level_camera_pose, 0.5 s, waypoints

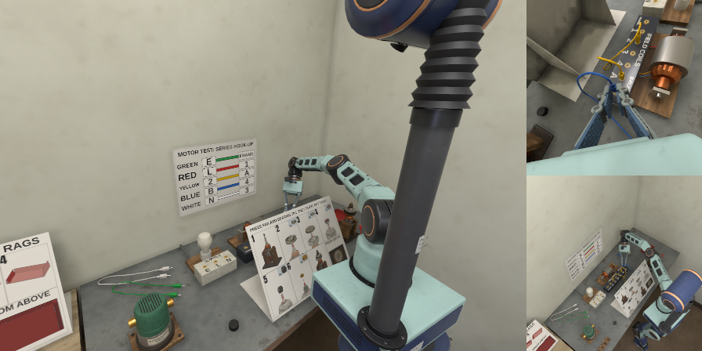R 131 570 1002, -18 76 -62, -96 0 27, 11. Base. Camera 671, 1 34 94, 100 -2 0
R533642500482576438404500527011 B500500500

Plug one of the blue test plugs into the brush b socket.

R533645500483577438404500527000
